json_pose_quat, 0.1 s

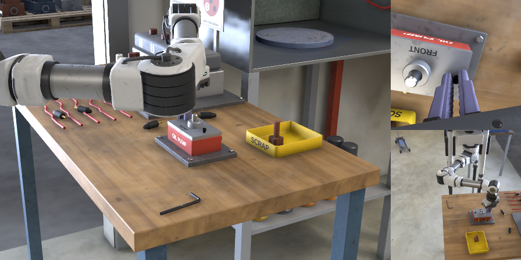R 708 74 73, 0 0 -100, -43 90 0, 9. Base. Camera 111 -1075 528, 45 82 -36, 88 -48 1
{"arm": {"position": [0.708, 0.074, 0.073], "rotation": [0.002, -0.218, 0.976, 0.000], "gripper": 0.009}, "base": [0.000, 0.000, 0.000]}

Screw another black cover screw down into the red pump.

{"arm": {"position": [0.709, 0.074, 0.073], "rotation": [0.004, 0.047, 0.999, -0.001], "gripper": 0.000}}
